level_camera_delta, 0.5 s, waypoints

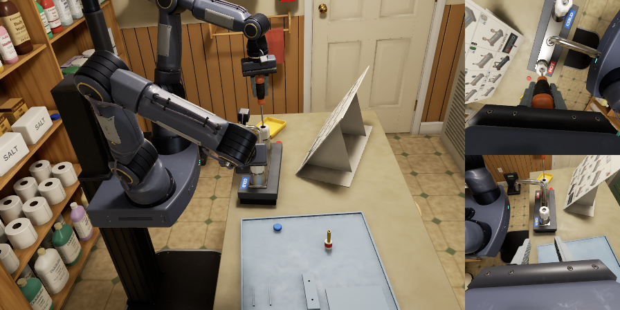R -19 583 810, 6 71 70, 100 0 -9, 48. L 40 576 1199, 0 100 0, -100 0 -6, 29. Base. Camera 867, -6 57 82, 100 10 0

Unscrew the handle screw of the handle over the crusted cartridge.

R500500500 L500495500500536500471 B500500500
